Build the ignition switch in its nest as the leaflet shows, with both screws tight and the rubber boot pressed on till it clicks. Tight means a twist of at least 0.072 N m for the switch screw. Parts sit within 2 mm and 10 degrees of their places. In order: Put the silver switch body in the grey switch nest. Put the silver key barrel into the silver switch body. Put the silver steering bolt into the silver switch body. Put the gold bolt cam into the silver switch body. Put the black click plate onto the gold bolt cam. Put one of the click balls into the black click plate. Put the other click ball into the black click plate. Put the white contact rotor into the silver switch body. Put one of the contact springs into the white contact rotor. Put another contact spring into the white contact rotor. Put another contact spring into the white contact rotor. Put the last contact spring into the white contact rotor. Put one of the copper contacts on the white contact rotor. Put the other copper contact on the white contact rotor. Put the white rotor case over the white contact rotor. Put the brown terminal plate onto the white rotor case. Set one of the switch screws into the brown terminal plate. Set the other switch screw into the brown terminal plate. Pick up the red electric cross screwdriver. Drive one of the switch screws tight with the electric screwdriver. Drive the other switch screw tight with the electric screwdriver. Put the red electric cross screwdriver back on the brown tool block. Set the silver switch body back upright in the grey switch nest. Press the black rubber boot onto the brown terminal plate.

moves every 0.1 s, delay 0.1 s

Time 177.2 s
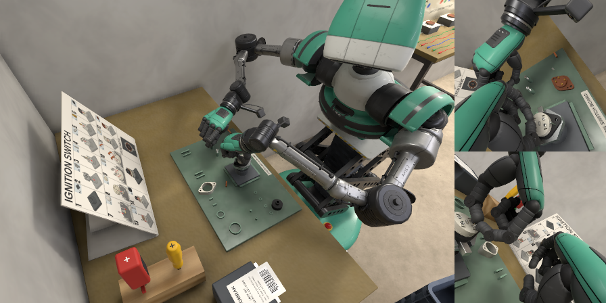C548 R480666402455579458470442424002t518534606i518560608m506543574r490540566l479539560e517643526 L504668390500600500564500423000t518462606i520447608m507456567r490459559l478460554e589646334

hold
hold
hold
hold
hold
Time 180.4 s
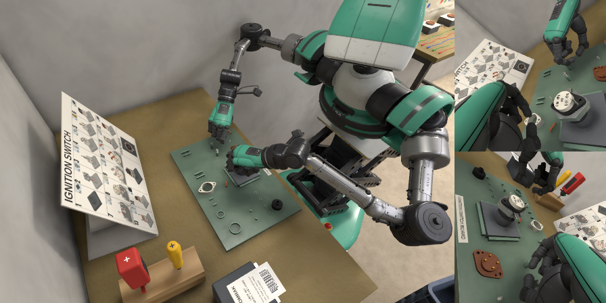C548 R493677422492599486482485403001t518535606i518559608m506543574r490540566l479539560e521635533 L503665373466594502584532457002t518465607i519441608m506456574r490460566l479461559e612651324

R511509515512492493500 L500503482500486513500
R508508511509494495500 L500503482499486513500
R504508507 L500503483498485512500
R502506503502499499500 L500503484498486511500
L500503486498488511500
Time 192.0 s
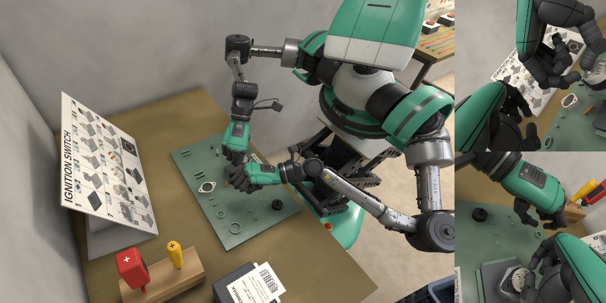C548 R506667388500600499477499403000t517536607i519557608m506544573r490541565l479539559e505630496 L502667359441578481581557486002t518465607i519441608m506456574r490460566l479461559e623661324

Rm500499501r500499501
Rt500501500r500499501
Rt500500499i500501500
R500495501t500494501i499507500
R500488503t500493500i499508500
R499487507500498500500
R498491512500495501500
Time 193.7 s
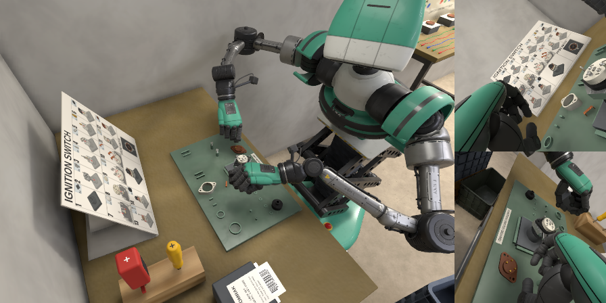C548 R500673424494600497531499405011t517529607i518566608m506544574r490540566l479539560e517635527 L502667359441578481581557486002t518465607i519441608m506456574r490460566l479461559e623661324

R493513539500482501500
R494512532500485501500
R496513521500490501500
R499516510
R500514503
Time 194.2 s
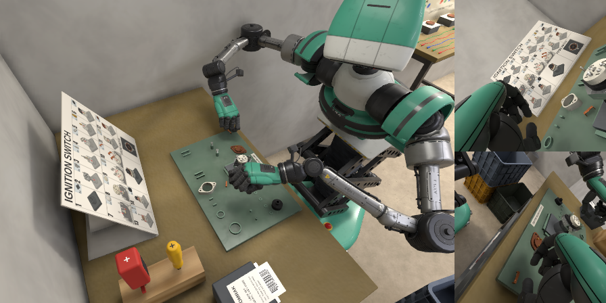C548 R497680439492600494554500416011t517529607i518566608m506544574r490540566l479539560e522636534 L502667359441578481581557486002t518465607i519441608m506456574r490460566l479461559e623661324

R500507500
hold
hold
R499493497t500503500i500497500 L501499502499502499500
R497488493500501500500t500505500i500495500 L501499503498505498500
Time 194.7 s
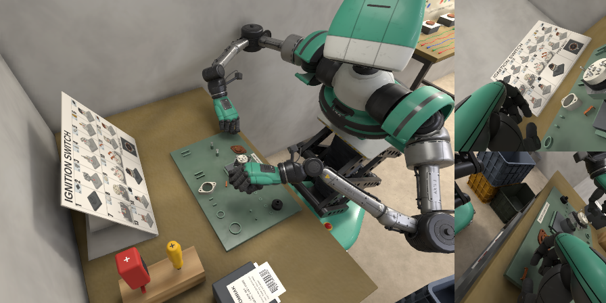C548 R497682439492600495554500416010t518529607i518565608m506544574r490540566l479539560e522637534 L502667360441579481581557485002t518465607i519441608m506456574r490460566l479461559e623661324

R496489492497505499500i501495500 L501499505497508497500
R496494492494510498500 L501499506496510496500
R495494489492513498500i500498500 L502498509494513496500
R493493484490515498500t500499499i500498499r500500499l500500499 L502497511493515496500
R491492481490516498500t500499500i500499500r499500500 L502497510493515496500
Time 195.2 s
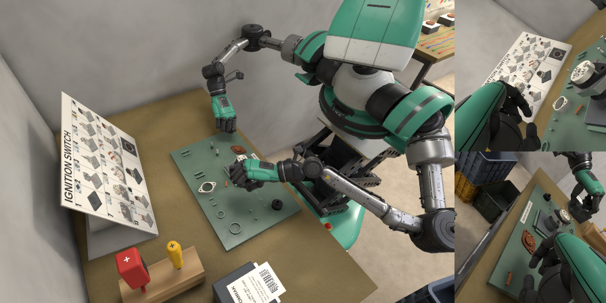C548 R494678433493599486539490408003t518534606i518560608m506543574r490540566l479539560e522636535 L503666364443581485579549465002t518465607i519441608m506456574r490460566l479461559e623655322

R491492480490516499500t500500499i500498499r499500500 L502497510493515497500
R492492480490516500500t500502499i500497499m500500498r500501498l500500498 L503497510492515497500
R492493481489516501500t500501500i500501500m500500501r501500500l501500500e502496502 L503497511492515498500
R492493481489517501500m500500501 L502498511492515498500
R492492481490517502500l500500501 L502498511492516498500
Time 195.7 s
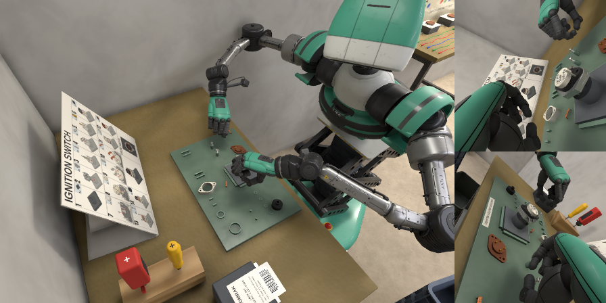C548 R489674422488595471512472405002t518534606i518559607m506543574r490540565l479539559e523636535 L504665369443582488569539439002t518465607i519441608m506456574r490460566l479461559e621648321

R492493481490516503500 L502498511492516499500
R492493481490516503500 L502498510492515500500
R493493481490516504500 L502498511491515500500
R493492480490516504500 L503498511491515500500
R493493479491516505500 L503498511491516501500
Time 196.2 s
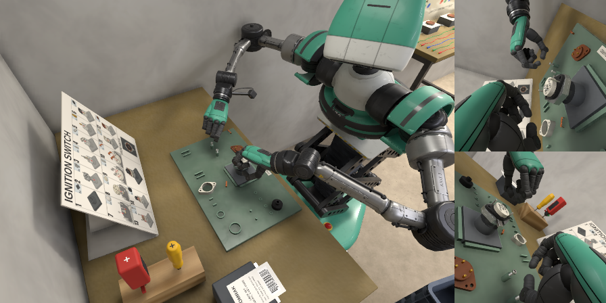C548 R485670413476589461490458410002t517534606i518560608m506543574r491540566l478539559e522636535 L505664374442581491552529419002t518465607i519441608m506456574r490460566l479461559e618645321

R493493479491516505500 L502498510492515502500
R493493481492515505500 L502498510492515503500
R494493484492514505500 L502498511492515503500
R495494488494511505500 L503498511492516503500
R497496492496508504500 L503498510492515504500e492498502
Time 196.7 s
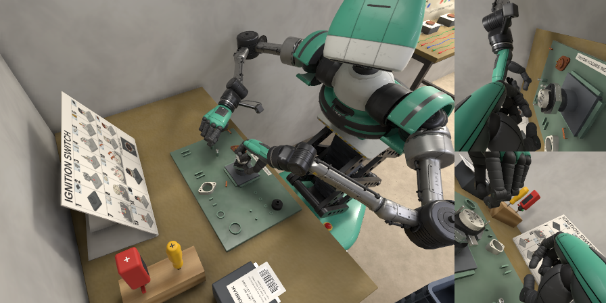C548 R481667404459581458472445421002t517534606i518560608m506543574r491540566l478539559e518642528 L506663380437577496527517405002t518465607i519441608m506456574r490460566l479461559e614645322

R499497495 L503498510493515504500
R500499498 L503498510493515505500
L502498510493515505500
L502499510493515505500
L502499509494514505500
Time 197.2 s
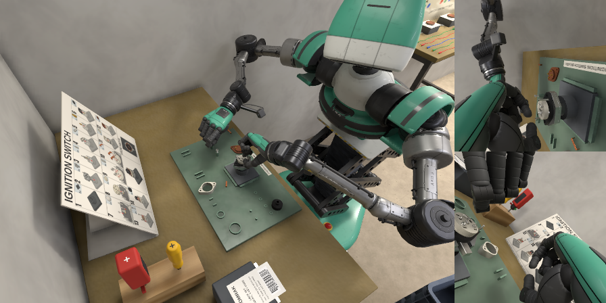C548 R481666402455579458470442424002t517534606i518560608m506543574r491540566l478539559e517645526 L507662386430571505497504400002t518465607i519441608m506456574r490460566l479461559e609646323

L502499508496512505500
L501502506497508503500
L501505504498505502500
hold
hold
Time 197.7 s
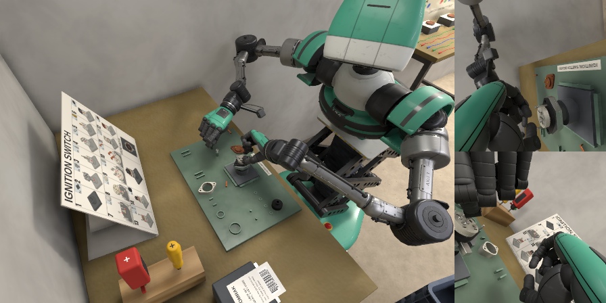C548 R481666402455579458470442424002t517534606i518560608m506543574r491540566l478539559e517645526 L507663389427568512483499401002t518465607i519441608m506456574r490460566l479461559e608648324

hold
L500503499
L500506499
L501508499
L501507500
hold
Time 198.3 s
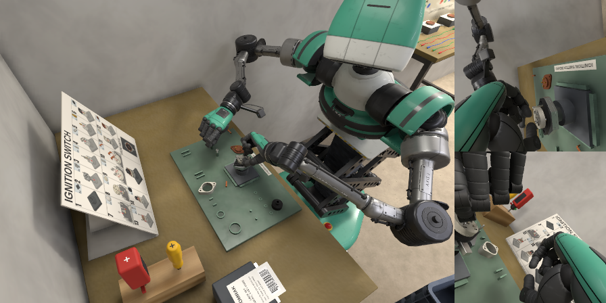C548 R481666402455579458470442424002t517534606i518560608m506543574r491540566l478539559e517645526 L507666389427568512483499401002t518465607i519441608m506456574r490460566l479461559e609649324

L500501500
hold
hold
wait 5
L501500500
hold
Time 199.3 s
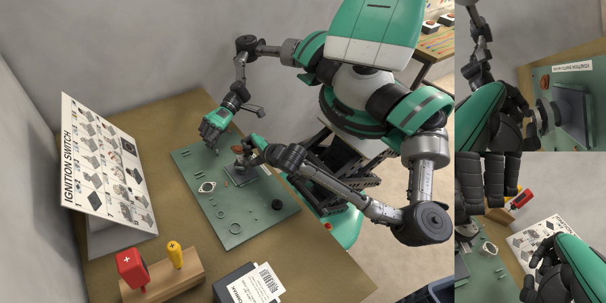C548 R481666402455579458470442424002t517534606i518560608m506543574r491540566l478539559e517645526 L507667389427568512483499401002t518465607i519441608m506456574r490460566l479461559e609649324

hold
hold
hold
hold
hold
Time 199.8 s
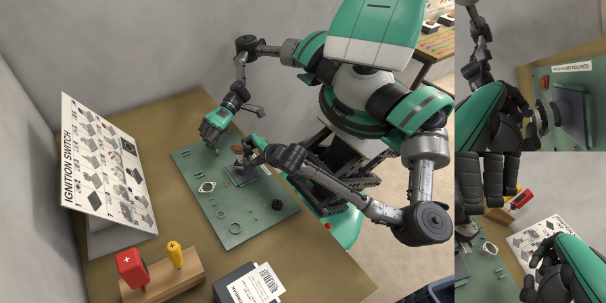C548 R481666402455579458470442424002t517534606i518560608m506543574r491540566l478539559e517645526 L508667389427568512483499401002t518465607i519441608m506456574r490460566l479461559e609649324

hold
hold
Lt500497500i500502500
Lt500495500i500505500
Li500505500
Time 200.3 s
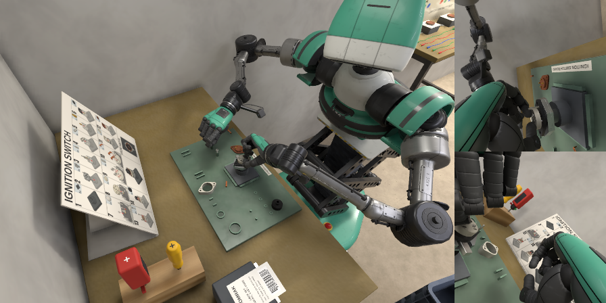C548 R481666402455579458470442424002t517534606i518560608m506543574r491540566l478539559e517645526 L508667389427568512483499401000t518463607i519442608m506456574r490460566l479461559e609649324

Li501505500
Lt500498500i501505499
R500500500 L500500500t500497500
Lt500499500i500501500
Lt500499498i500503498m500500499r500500499
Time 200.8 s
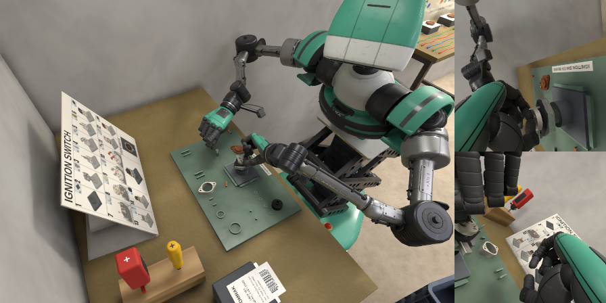C548 R481666402455579458470442424002t517534606i518560608m506543574r491540566l478539559e517645526 L508666389427568512483499401000t518460607i519446609m506457574r490460566l479461559e609649324

Lt500498498i500504498m500500497r500500497l500500498
hold
Lm500500497r500500497l500500497
Lm500500497r500500497
Lm500500497l500499498
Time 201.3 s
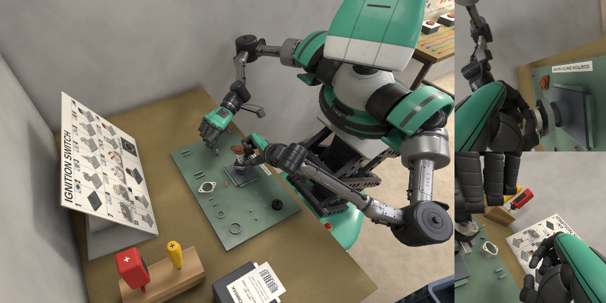C548 R481666402455579458470442424002t517534606i518560608m506543574r491540566l478539559e517645526 L508666389427568512483499401000t517460606i519447608m506456570r490460562l479461556e609649324

Lr500499498
Ll500499499
Lm500500499r499499498
Ll500500499
L500498500i501504498m500500499
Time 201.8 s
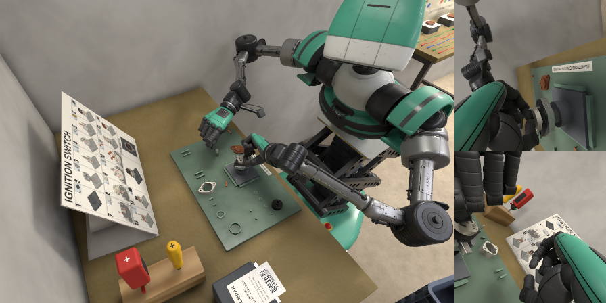C548 R481666402455579458470442424002t517534606i518560608m506543574r491540566l478539559e517645526 L508666389427568512483499401000t517460606i519447608m506456568r490459560l478460554e609649324

L500496500
L500493500i501503498
L500491500l501500500
Li500502499r500500501e499494499
L500497500m500500501l501500501
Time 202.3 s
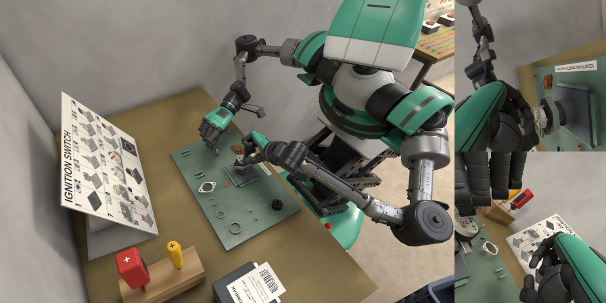C548 R481666402455579458470442424002t517534606i518560608m506543574r491540566l478539559e517645526 L508664389427568512483499401000t517460606i519448608m506456567r490459559l478460554e608648324

hold
hold
L500499501500498498500
L500499501500495496500t501497499m500499499r500500499l500500499
L500499501500491494500t500498499
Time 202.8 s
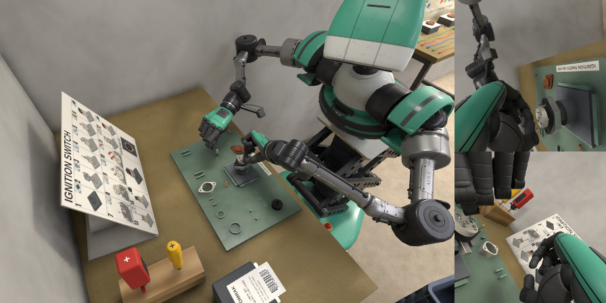C548 R481666402455579458470442424002t517534606i518560608m506543574r491540566l478539559e517645526 L507664389429570509486499401000t517460606i519448608m506456567r490459560l479460555e608646324

L499499501499488492500m500499500
L499499502499486489500m500500501r500500501l501500500
L499499502500485488500l501500501
L498499502501484488500
L498498501502484488500
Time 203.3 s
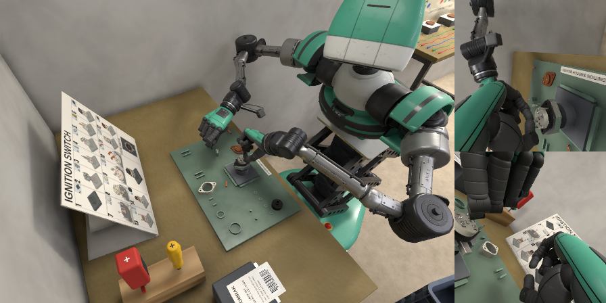C548 R480666402455579458470442424002t517534606i518560608m506543574r491540566l478539559e517645526 L507664389441580495508499400000t517460606i519448608m507456568r490459560l479460555e605642324

L498499501502484488500
L498499500503484488500
L498499501504484489500e491488504
L498499500504484489500
L498499500505483489500
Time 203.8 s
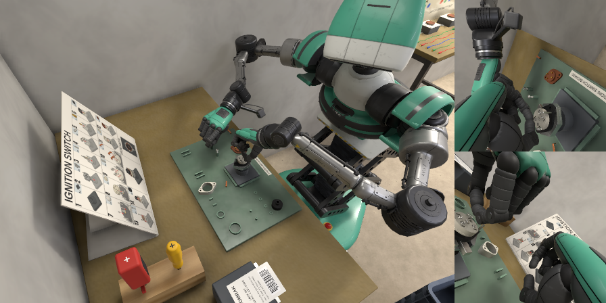C548 R480666402455579458470442424002t517534606i518560608m506543574r491540566l478539559e517644526 L507664388464592485538500407000t517460606i519448608m507456568r490459561l479460555e599636327

L498500500505484489500
L498499499506484489500
L498499499507484490500t500499499
L498499499507484490500
L498500499507484491500
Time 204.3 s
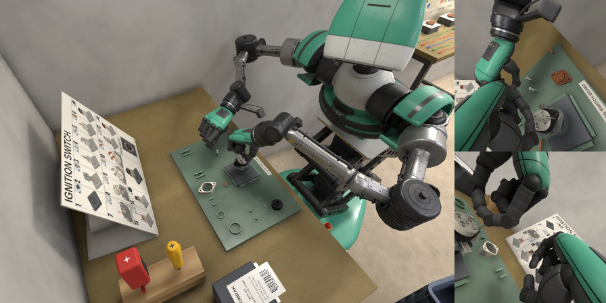C548 R481666402455579458470442424002t517534606i518560608m506543574r491540566l478539559e517644526 L507664388486598489562500422000t517460606i519448608m507456568r490459561l479460555e595634328

L498499499508484491500
L499500499509484492500
L499500499509484492500
L499500498510484493500
L499500498510484493500t501498500e503499498
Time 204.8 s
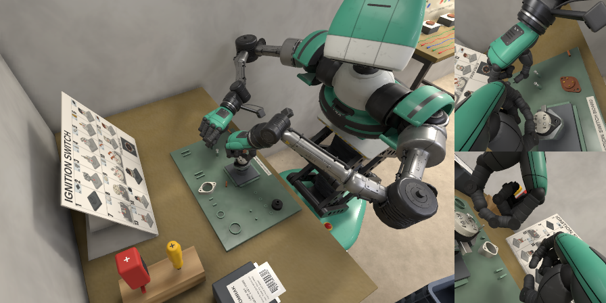C548 R481666402455579458470442424002t517534606i518560608m506543574r491540566l478539559e517644526 L506664388502600503582500442000t517460606i519448608m507456568r490459561l479460555e594634329

L499500497511484494500
L499500498511484495500
L500501498511484495500t500498499
L501501498511484496500
L501500498511484496500
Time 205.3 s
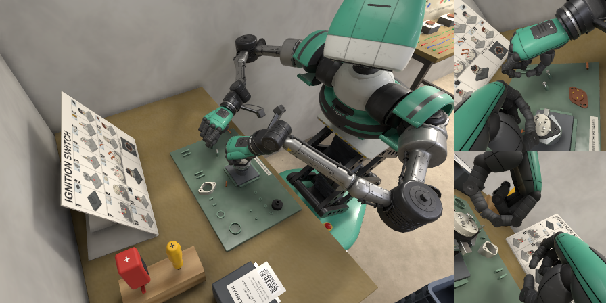C548 R480666402455579458470442424002t517534606i518560608m506543574r491540566l478539559e517644526 L506665388508597523595500468000t517460606i519448608m507456568r490459561l479460555e597636327

L500500498512484497500
L500500498512484498500
L501501498512484499500t500499499
L502501498512484499500
L502501498512484500500e515503494
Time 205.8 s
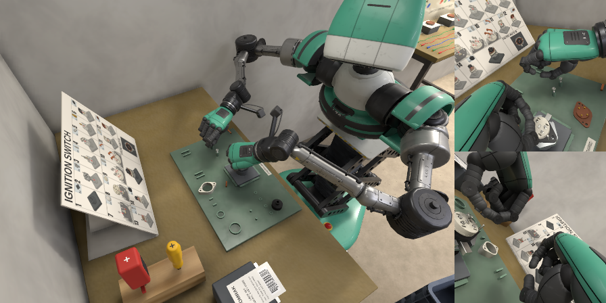C548 R480666402455579458470442424002t517534606i518560608m506543574r491540566l478539559e517644526 L506665388502590545600500496000t517460606i519448608m507456568r490459561l479460555e603639324

L502502499513484500500
L502501499512485501500
L502501499511486502500
L501501499509488502500
L501502499508490501500
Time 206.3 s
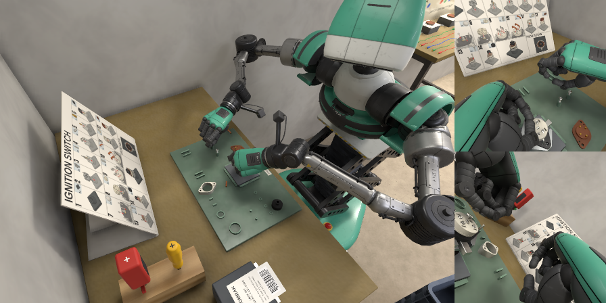C548 R481666402455579458470442424002t517534606i518560608m506543574r491540566l478539559e517644526 L506665387486579560598501522000t517460606i519448608m507456568r490459561l479460555e611642322

L501504500505494501500
L500506500
L500505500500499500500
Lt500498499
hold
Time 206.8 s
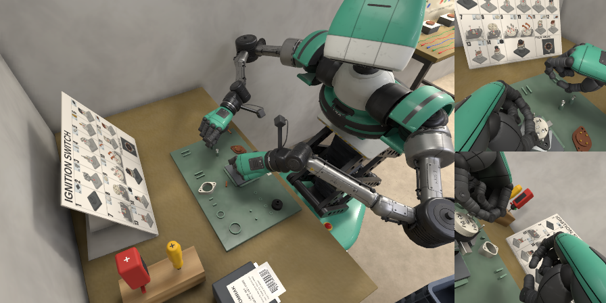C548 R480666402455579458470442424002t517534606i518560608m506543574r491540566l478539559e517644526 L506667387482576562596500528000t517460606i519448608m507456568r490459561l479460555e612643322

hold
L500498500t501498499
L500496500
L500495500
L500495500
hold
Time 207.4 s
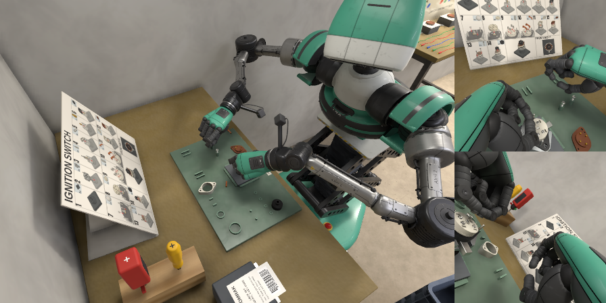C548 R481666402455579458470442424002t517534606i518560608m506543574r491540566l478539559e517644526 L506666387482576562596500527000t518460606i519448608m507456568r490459561l479460555e612643322

hold
hold
L501496500i500501499m500500501
L502493499t500501500i500498500m500501503r500500502l500500502
L502493500497495499500t500503500i499495500m500501504r500501505l500500503
L502496501494490498500t500504501i499495500m500501504r500501505
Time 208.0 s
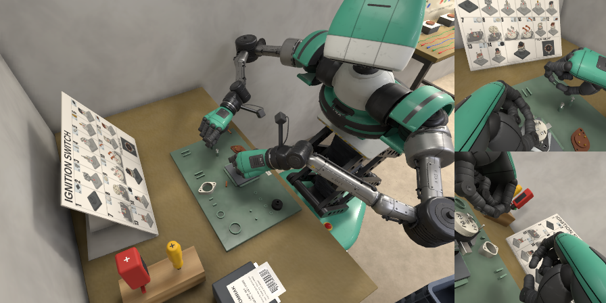C548 R480666402455579458470442424002t517534606i518560608m506543574r491540566l478539559e517644526 L506664387482576562596500527000t518460606i519447608m507456569r490459561l479460555e612642322

L502498502492486497500m500500502r500501503l500500502e490489502
L502499502491484496500i500498500m500500502r500500501
L502498502491483496500t500501500l500501501
L501499502491483495500m500499502
L501499501491483494500
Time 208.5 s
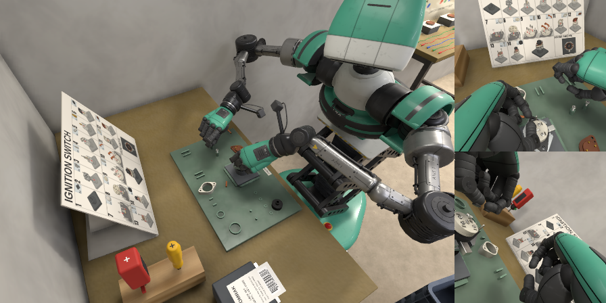C548 R481666402455579458470442424002t517534606i518560608m506543574r491540566l478539559e517644526 L507663387473585545585500552000t518464607i519442608m507457574r490460566l478460559e605637324

L501499502491484493500l501500501
L501499502492483493500e472485514
L501500501492483492500
L501500501492483492500
L500500501493483491500
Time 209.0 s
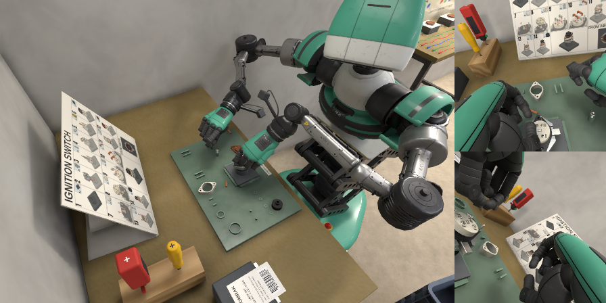C548 R481666402455579458470442424002t517534606i518560608m506543574r491540566l478539559e517645526 L508663387473593524566500575000t518464606i519442608m507456575r490460566l479461560e592631331

L500500501494483491500
L500500501494483491500
L500500501494484490500e477484522
L500500500495484490500e480477523
L500499500496485491500e484477521
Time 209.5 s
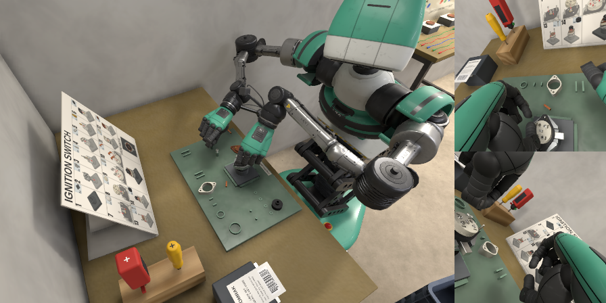C548 R481666402455579458470442424002t517534606i518560608m506543574r491540566l478539559e517645526 L508664387484598508542500591000t518464606i519442608m507456575r490460566l479460560e580624341

L500499501497486492500e487482519
L500503500498490494500e490488515
L500505499499493496500e495491509
hold
hold
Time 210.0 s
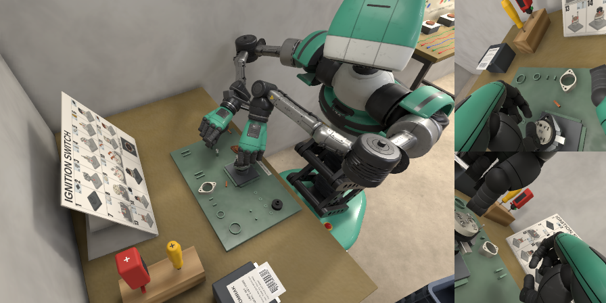C548 R480666402455579458470442424002t517534606i518560608m506543574r491540566l478539559e517644526 L508665386494600502524500597000t518464606i519442608m507456575r490460566l479460560e575618348

L501500500
hold
L500500500
L500501500
L500505500e500497501
L501507500e501493501
L501507500e501493501
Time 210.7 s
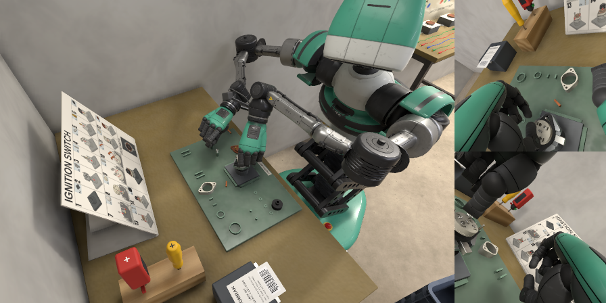C548 R480666402455579458470442424002t517534606i518560608m506543574r491540566l478539559e517644526 L509667386494600502524500597000t518464606i519442608m507456575r490460566l479460560e576617348

L500505500e500497501
L500502500e500500500
Le500500500
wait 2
Lt500496500i500505500
hold
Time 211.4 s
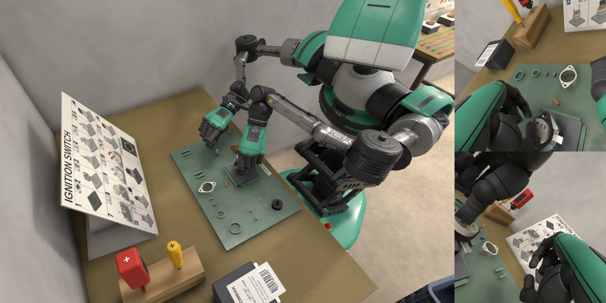C548 R481666402455579458470442424002t517534606i518560608m506543574r491540566l478539559e517644526 L509668386494600502524500597000t518464606i519442608m507456575r490460566l479460560e576616348

Li501505500
Lt500497500i501504500
Lt500501499i500501499
Lt500498498i500503498m500500498r500500498l500500498
Lm500500497r500500497
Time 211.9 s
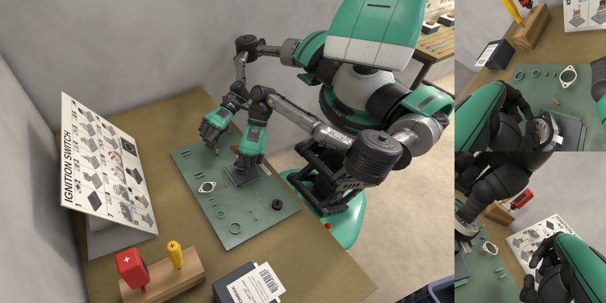C548 R481666402455579458470442424002t517534606i518560608m506543574r491540566l478539559e517644526 L509668386494600502524500597000t518462607i519447608m507456575r490460566l479460560e576616348

Lt501497498m500500497r500500497l500500497
Lm500500497r500500497
Lm500500497r500500497l500500498
Lm500500497l500499498
hold
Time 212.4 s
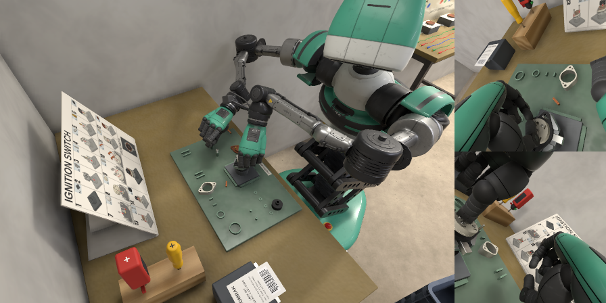C548 R481666402455579458470442424002t517534606i518560608m506543574r491540566l478539559e517644526 L509668386494600502524500597000t518462606i519447608m507456569r490460561l478460555e576616348

Lt500497499m500500497r500499498l500499498
hold
L500499500
L500497500e501494501
L500494500e501489503
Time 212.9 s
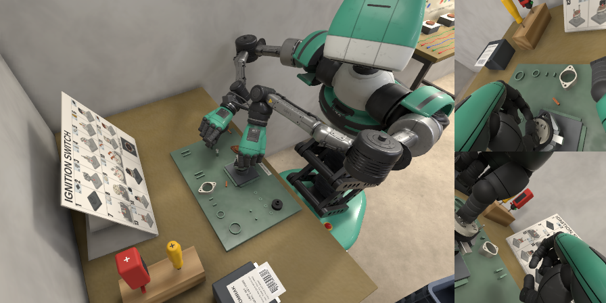C548 R480666402455579458470442424002t517534606i518560608m506543574r491540566l478539559e517645526 L509668386494600502524500597000t518461606i519447608m507456566r490459559l478459554e576615348

L501491500e503486502
L501492500e501490503
hold
L500499500
hold
